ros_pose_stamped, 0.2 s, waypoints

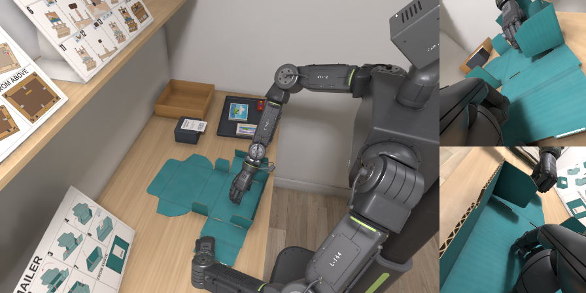R 425 -13 813, 1 1 -100, 24 97 1, 74, tips 13 -5 105, 18 81 105, 4 82 104, -11 83 102, -23 82 89. L 455 254 810, 9 -22 -97, -36 90 -24, 12, tips 12 -11 91, 17 -35 53, 5 -36 63, -8 -34 56, -18 -33 50. Base. Camera 252 688 1763, 27 -68 -69, -93 -38 1
right_pose: {position: {x: 0.4252, y: -0.0130, z: 0.8134}, orientation: {x: 0.120, y: 0.993, z: 0.006, w: 0.003}}
right_gripper: {position: 0.0738}
right_thumb: {thumb_x: 0.0127, thumb_y: -0.0050, thumb_z: 0.1046}
right_index: {index_x: 0.0178, index_y: 0.0806, index_z: 0.1055}
right_middle: {middle_x: 0.0036, middle_y: 0.0821, middle_z: 0.1042}
right_ring: {ring_x: -0.0106, ring_y: 0.0828, ring_z: 0.1020}
right_little: {little_x: -0.0233, little_y: 0.0818, little_z: 0.0890}
left_pose: {position: {x: 0.4548, y: 0.2545, z: 0.8105}, orientation: {x: -0.186, y: 0.975, z: -0.116, w: 0.022}}
left_gripper: {position: 0.0124}
left_thumb: {thumb_x: 0.0119, thumb_y: -0.0108, thumb_z: 0.0909}
left_index: {index_x: 0.0171, index_y: -0.0352, index_z: 0.0533}
left_middle: {middle_x: 0.0054, middle_y: -0.0365, middle_z: 0.0625}
left_ring: {ring_x: -0.0084, ring_y: -0.0340, ring_z: 0.0556}
left_little: {little_x: -0.0179, little_y: -0.0330, little_z: 0.0502}
base: {forward: 0.0000, left: 0.0000, turn_left: 0.000}

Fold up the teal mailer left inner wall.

right_pose: {position: {x: 0.4241, y: -0.0143, z: 0.8038}, orientation: {x: 0.121, y: 0.993, z: -0.001, w: 0.000}}
right_gripper: {position: 0.0722}
right_thumb: {thumb_x: 0.0127, thumb_y: -0.0030, thumb_z: 0.1051}
right_index: {index_x: 0.0178, index_y: 0.0819, index_z: 0.1053}
right_middle: {middle_x: 0.0036, middle_y: 0.0823, middle_z: 0.1051}
right_ring: {ring_x: -0.0106, ring_y: 0.0829, ring_z: 0.1020}
right_little: {little_x: -0.0231, little_y: 0.0835, little_z: 0.0879}
left_pose: {position: {x: 0.4557, y: 0.2493, z: 0.8227}, orientation: {x: -0.186, y: 0.975, z: -0.121, w: 0.020}}
left_gripper: {position: 0.0104}
left_thumb: {thumb_x: 0.0131, thumb_y: -0.0124, thumb_z: 0.0903}
left_index: {index_x: 0.0171, index_y: -0.0352, index_z: 0.0532}
left_middle: {middle_x: 0.0057, middle_y: -0.0366, middle_z: 0.0629}
left_ring: {ring_x: -0.0084, ring_y: -0.0342, ring_z: 0.0555}
left_little: {little_x: -0.0177, little_y: -0.0330, little_z: 0.0501}
